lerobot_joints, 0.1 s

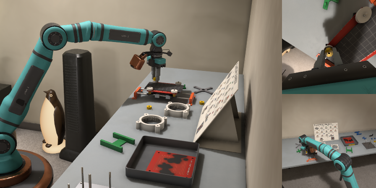R joints -7 25 74 0 81 162, 901 96 90, 0 0 -100, 42 -91 0, 24. Base. Camera 358 -1676 687, 23 91 -35, 97 -24 2
{"j1.pos": -6.6, "j2.pos": 25.1, "j3.pos": 73.9, "j4.pos": -0.1, "j5.pos": 80.7, "j6.pos": 162.0, "grip.pos": 22, "forward.pos": 0.0, "left.pos": 0.0, "turn_left.pos": 0.0}

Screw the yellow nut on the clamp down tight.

{"j1.pos": -6.6, "j2.pos": 25.1, "j3.pos": 73.9, "j4.pos": -0.1, "j5.pos": 80.7, "j6.pos": 165.0, "grip.pos": 31, "forward.pos": -0.1, "left.pos": 0.0, "turn_left.pos": 0.0}
